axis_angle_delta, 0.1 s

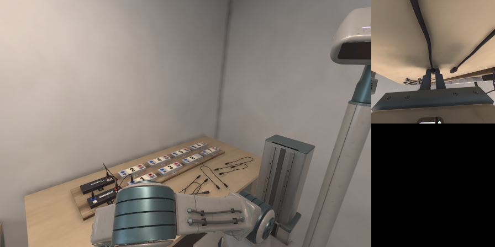R 250 -352 15, -69 -33 -64, 43 -90 0, 10. Base. Camera 504 187 646, -63 -72 -30, -76 65 4

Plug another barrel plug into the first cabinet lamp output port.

position: 0.0 -0.2 0.2; rotation: -0.15 -0.98 0.16 0.7; gripper: 0.0
base: 0.0 0.0 0.0
